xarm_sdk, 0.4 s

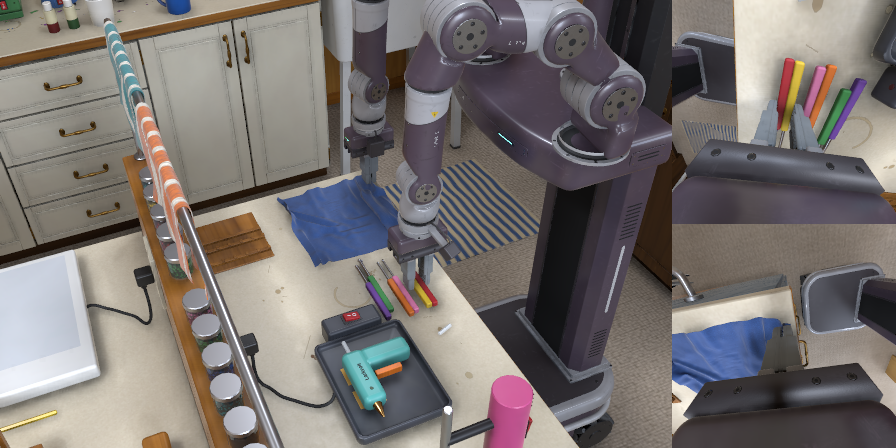R 326 -168 822, 1 0 -100, -100 -2 -1, 2. L 370 158 820, -1 0 -100, 100 1 -1, 21. Base. Camera 823 1033 1780, -25 -72 -64, -93 36 -4
right.set_servo_cartesian([325.7, -168.0, 821.7, -179.4, -0.2, -89.1])
right.set_gripper_position(18)
left.set_servo_cartesian([370.2, 157.5, 819.8, -179.7, -0.1, 90.7])
left.set_gripper_position(192)
base.move(0.0, 0.0, 0.0)

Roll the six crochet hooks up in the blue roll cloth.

right.set_servo_cartesian([325.8, -168.0, 821.6, -179.4, -0.2, -89.1])
right.set_gripper_position(26)
left.set_servo_cartesian([371.0, 157.8, 815.8, -179.7, -0.1, 90.7])
left.set_gripper_position(163)
base.move(0.0, 0.1, 0.0)
